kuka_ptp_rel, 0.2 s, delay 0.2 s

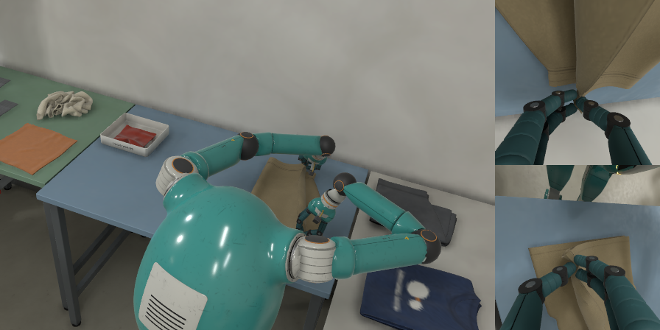R joints 90 62 -62 123 105 -75 -27, 355 -66 896, -23 34 -91, -21 90 39, 0, tips 0 -11 145, 12 3 147, -12 3 146. L joints 103 24 -72 47 46 -86 -21, 728 137 867, 43 43 -79, -43 87 24, 0, tips 0 6 146, 12 -9 147, -12 -7 147. Torso joints 418. Base. Camera -826 -578 2093, 67 43 -60, 59 -80 9

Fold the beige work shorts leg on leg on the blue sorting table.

R: PTP_REL {A1 -2.20, A2 1.08, A3 0.26, A4 -0.61, A5 0.30, A6 1.29, A7 -2.45}
L: PTP_REL {A1 0.22, A2 -1.99, A3 -0.41, A4 -3.31, A5 -0.36, A6 0.49, A7 -0.68}
